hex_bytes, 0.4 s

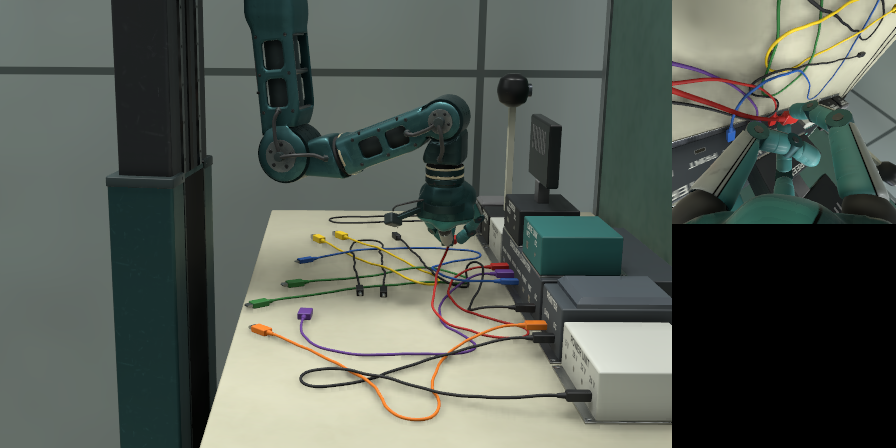R 195 395 1557, 17 73 66, 17 -68 71, 25, tips 0 30 106, 14 8 151, -14 8 151. Base. Camera 480, 0 23 97, 100 -1 0

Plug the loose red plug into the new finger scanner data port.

8D0B6DB3581169096DEF2800800800800800800800800800800800800
